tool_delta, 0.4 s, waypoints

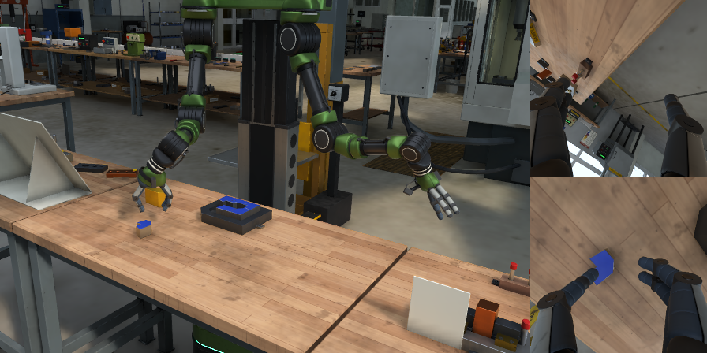R -359 632 1551, -6 98 21, 95 -2 32, 56, tips 0 -37 146, 12 35 146, -12 36 147. L 582 595 1453, 46 77 -45, 11 46 88, 126, tips 0 75 145, 12 -74 147, -12 -74 147. Base. Camera 1621, 1 32 95, 100 -2 0

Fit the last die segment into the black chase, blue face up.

R493470525496498510501t500500500i500500500m500500500 L500500500 B499500500
